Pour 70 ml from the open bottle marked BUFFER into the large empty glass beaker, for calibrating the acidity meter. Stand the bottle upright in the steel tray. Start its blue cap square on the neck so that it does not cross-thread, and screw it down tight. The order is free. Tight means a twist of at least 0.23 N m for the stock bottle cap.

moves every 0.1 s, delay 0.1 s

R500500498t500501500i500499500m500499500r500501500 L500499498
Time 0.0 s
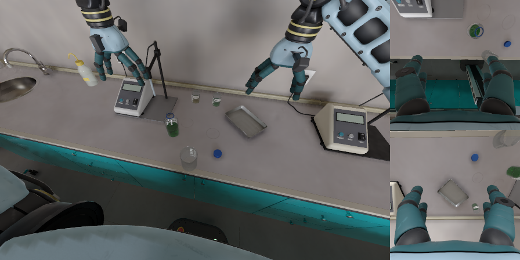C552 R560563336500600500402500522112t519434631i519566631m481566631r481434631e598541278 L446561349500600500598500479112t519566631i519434631m481434631r481566631e408508283

R497508497500494500500t500512500i500488500m500488500r500512500e501502500 L502508496505502497500
R491521495500486500500e504502498 L504522493512504492500
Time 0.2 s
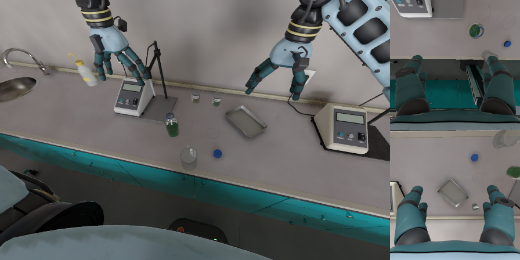C552 R560564335500600500402500521110t519437632i519563632m481563632r481437632e598541277 L446561349501600501598499479112t519566631i519434631m481434631r481566631e408508282

R483538493500475500500t500511500i500489500m500489500r500511500e507501495 L506536489520507488500
R476552490500465500500t500511499i500490499m500490499r500510499e507501495 L508546485526508484500
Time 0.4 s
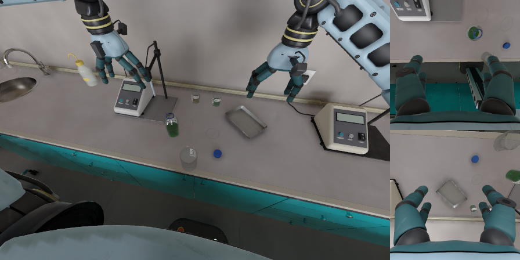C552 R558569335500600500401500510092t519446631i519555632m481555632r481445632e599541277 L447566348506599509597497476112t519566631i519434631m481434631r481566631e401511279

R472559488500460500500t500511500i500489500m500489500r500511500 L510549484529509483500
R473560488500460501500t500511500i500489500m500489500r500511500 L511548484529509483500
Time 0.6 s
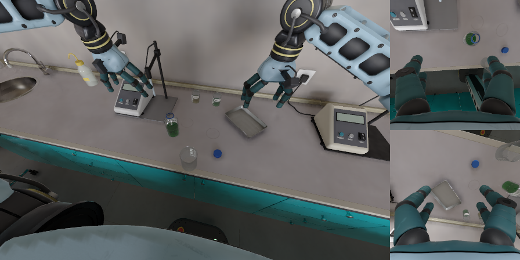C552 R554577334501600500401501489080t519453631i519549631m481549631r481451631e601541276 L448574347515596524595493471112t519566631i519434631m481434631r481566631e392519273

R474557489500461501500t500505500i500489500m500489500r500511500 L517546484527511484500e455616479
R477553490500464501500t500505500i500496500m500496500r500504500e499516502 L521542486525511486500e473647483
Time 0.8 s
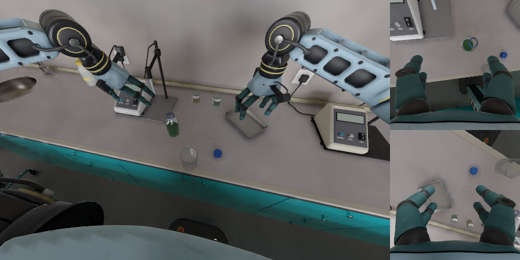C552 R550586332501600500405501468068t519458631i519543631m481543631r481457631e601545277 L449581345524590537593489465112t519566631i519434631m481434631r481566631e384534269

R478550491500467501500t500504500i500496500m500496500r500504500e496522505 L520539488524509488500e495657478
R479549491500468501500i500496500m500496500r500504500 L514539489525505489500
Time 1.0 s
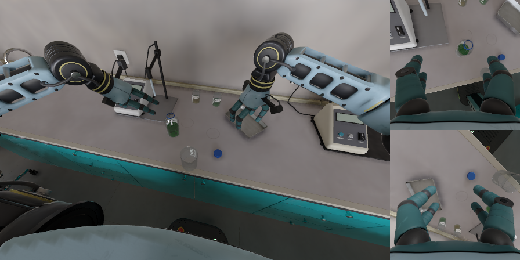C552 R546595331500600500413500451064t519460631i519541631m481541631r481459631e601547278 L454588343534582546589488456112t519566631i519434631m481434631r481566631e381560267

R477554490500464501500t500508499i500487499m500487499r500513499 L508543488527503488500
R474559488500460500500t500503500i500496500m500496500r500504500 L508549486531504487500
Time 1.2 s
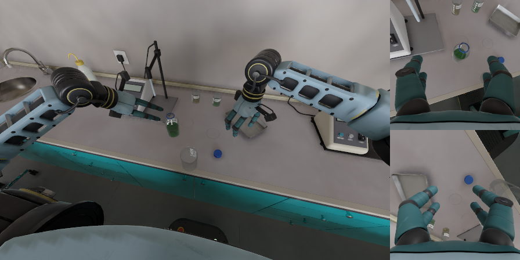C552 R542603329500600500423500437057t519463631i519537631m481537631r481463631e599551278 L456594342540573555587488453112t519566631i519434631m481434631r481566631e384580259

R471564487500456500500t500499500i500502500m500502500r500499500 L508553484533504487500
R471565487500456500500i500505500m500505500r500495500 L508555484535504488500
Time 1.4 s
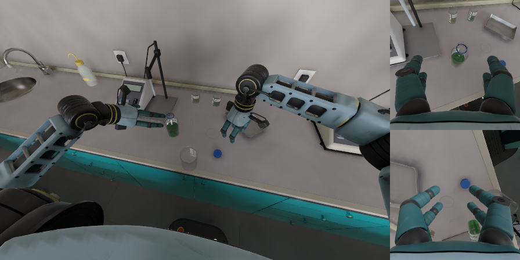C552 R538613328500600499439500421054t519465631i519534631m481534631r481466631e597556280 L458602341548559565585489448112t519566631i519434631m481434631r481566631e390592245

R473561489501459501500 L509555485534503489500
R477552490501465501500 L508551486532502490500
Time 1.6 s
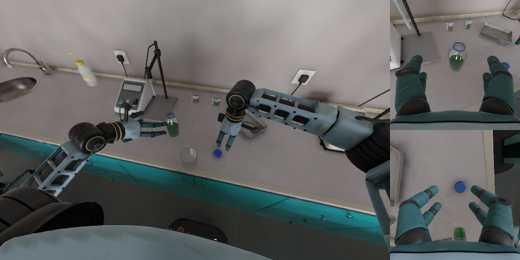C552 R534620327501600499455499411058t519463631i519537631m481537631r481463631e596558281 L459608339551547572583493445112t519566631i519434631m481434631r481566631e393595237

R485535493501477501500 L505537489522500493500
R492519496 L501522492513499496500
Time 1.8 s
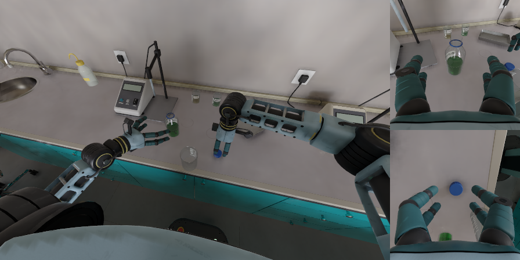C552 R530630325500600499475499403059t519462631i519538631m481538631r481463631e592564282 L461616337555529579582499443112t519566631i519434631m481434631r481566631e396595226

R497507498501495500500
hold
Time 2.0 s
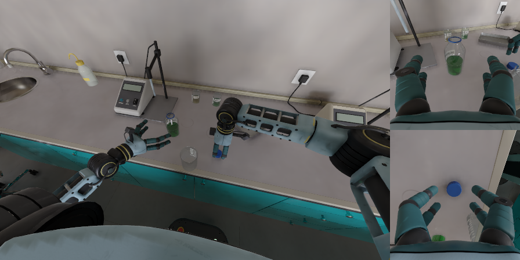C552 R529632325500600500479500402059t519462631i519538631m481538631r481462631e592564282 L461618337555524580583500444112t519566631i519434631m481434631r481566631e396594225

hold
hold
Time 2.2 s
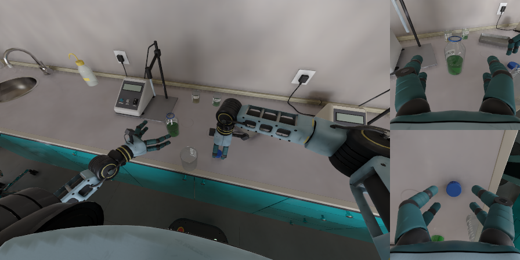C552 R529632325500600500479500402059t519462631i519538631m481538631r481462631e591564282 L461619336555524580583500444112t519566631i519434631m481434631r481566631e395594225

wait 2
R501499499
R502499498 L501499498
hold
